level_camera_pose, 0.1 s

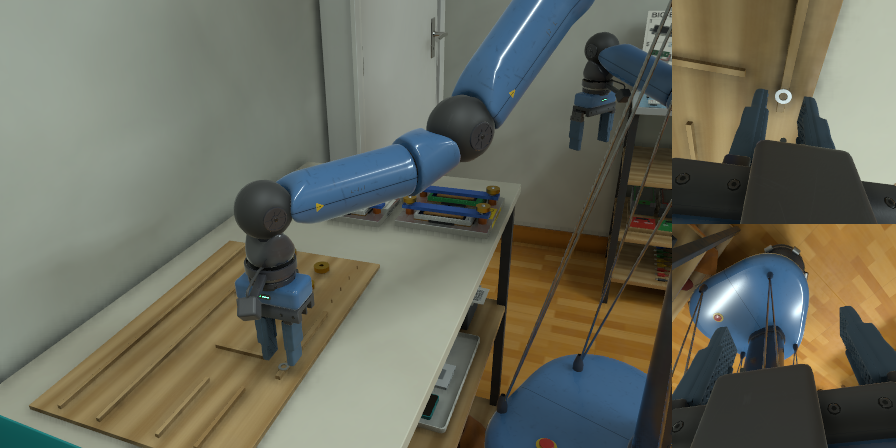R 607 486 1397, 0 100 0, 87 0 50, 94. L -110 522 668, 0 100 0, 92 0 -40, 29. Base. Camera 567, -3 44 90, 100 6 0
R652622599500600500587500550094 L473631417500600500592500460029 B500500500

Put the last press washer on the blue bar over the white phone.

L473634417500600500592500460029
